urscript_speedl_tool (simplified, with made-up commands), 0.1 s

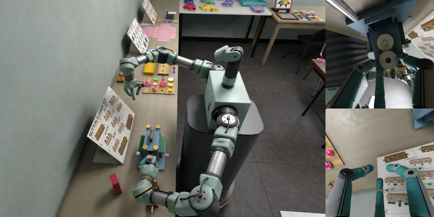R -189 822 958, 6 100 8, -78 9 -62, 35, tips 0 -26 146, 23 13 146, -22 13 147. L -48 931 553, 16 36 92, -96 26 7, 22, tips 0 49 147, 5 -2 147, -3 -1 146. Base. Camera 1056, 0 70 71, 100 0 0

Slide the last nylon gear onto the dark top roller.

right: speedl(in_tool([0.000, 0.000, 0.000, 0.00, 0.00, 0.00]), a=5)
right: rq_move(192)
right: set_thumb([0.000, 0.000, 0.000])
right: set_index([0.000, 0.000, 0.000])
right: set_middle([0.000, 0.000, 0.000])
left: speedl(in_tool([-0.015, -0.009, 0.027, 0.00, 0.00, 0.00]), a=5)
left: rq_move(202)
left: set_thumb([0.000, 0.000, 0.000])
left: set_index([0.000, 0.000, 0.000])
left: set_middle([0.000, 0.000, 0.000])
set_base([0.000, 0.000, 0.00])
